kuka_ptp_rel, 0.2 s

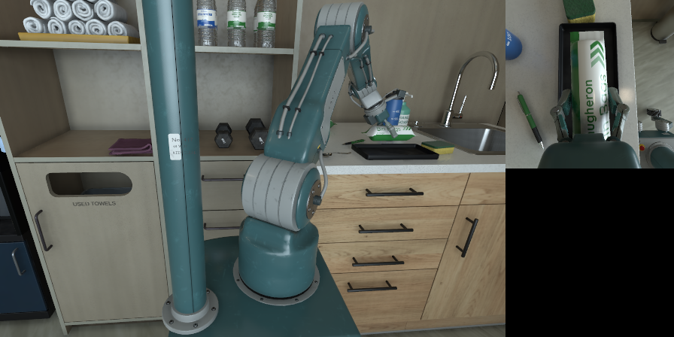R joints 36 37 81 136 -46 78, 493 -469 78, 0 -62 -78, -100 -3 2, 50. Base. Camera -404 93 311, 92 -9 -37, -9 -100 2

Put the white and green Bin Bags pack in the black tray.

PTP_REL {A1 -0.05, A2 1.06, A3 -1.51, A4 0.36, A5 -0.62, A6 -0.24}
GRIP(41.8)
